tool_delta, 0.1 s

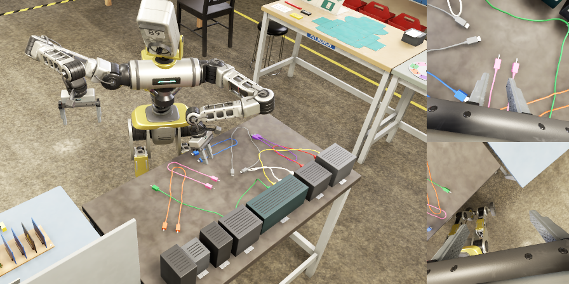R -411 952 1194, 0 100 0, -98 0 -21, 110. L 66 1182 1270, 34 92 -19, -48 0 -88, 33. Base. Camera 1289, 5 65 76, 100 -8 0

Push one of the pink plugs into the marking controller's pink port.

R500500500 L493499540500511500500 B500500500
